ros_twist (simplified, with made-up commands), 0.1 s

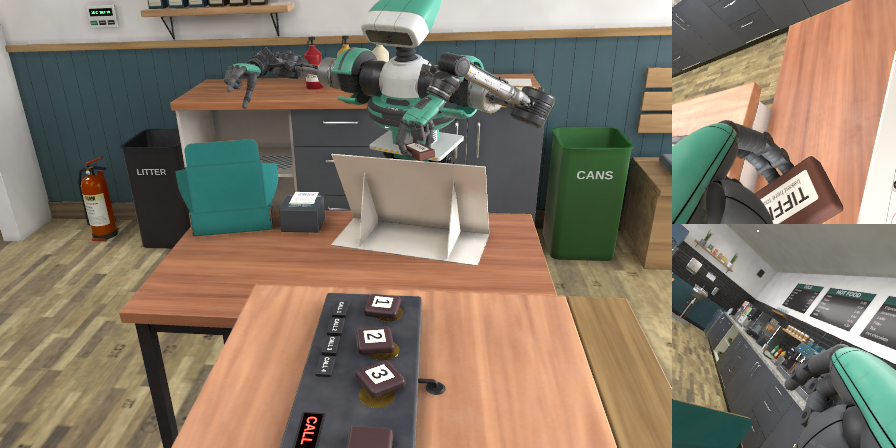R 532 -303 387, 68 12 -72, 71 12 70, 55, tips 15 -1 124, 15 94 125, 6 43 74, -10 40 66, -21 39 60. L 528 312 315, -5 3 -100, -88 48 6, 44, tips 15 -17 124, 24 -75 125, 6 -75 125, -10 -43 56, -22 -42 51. Base. Camera 1825 1036 814, -72 -55 -43, -59 81 -5

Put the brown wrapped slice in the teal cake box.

right_twist: {linear: {x: 0.000, y: 0.000, z: 0.000}, angular: {x: 0.00, y: 0.00, z: 0.00}}
right_gripper: {position: 0.054}
right_thumb: {thumb_x: 0.000, thumb_y: 0.000, thumb_z: 0.000}
right_index: {index_x: 0.000, index_y: 0.000, index_z: 0.000}
right_middle: {middle_x: 0.000, middle_y: 0.000, middle_z: 0.000}
right_ring: {ring_x: 0.000, ring_y: 0.000, ring_z: 0.000}
right_little: {little_x: 0.000, little_y: 0.000, little_z: 0.000}
left_twist: {linear: {x: -0.077, y: -0.147, z: 0.033}, angular: {x: 0.02, y: 0.02, z: 0.12}}
left_gripper: {position: 0.029}
left_thumb: {thumb_x: 0.000, thumb_y: 0.000, thumb_z: 0.000}
left_index: {index_x: 0.000, index_y: 0.000, index_z: 0.000}
left_middle: {middle_x: 0.000, middle_y: 0.000, middle_z: 0.000}
left_ring: {ring_x: 0.000, ring_y: 0.000, ring_z: 0.000}
left_little: {little_x: 0.000, little_y: 0.000, little_z: 0.000}
cmd_vel: {linear: {x: 0.000, y: 0.000}, angular: {z: 0.00}}
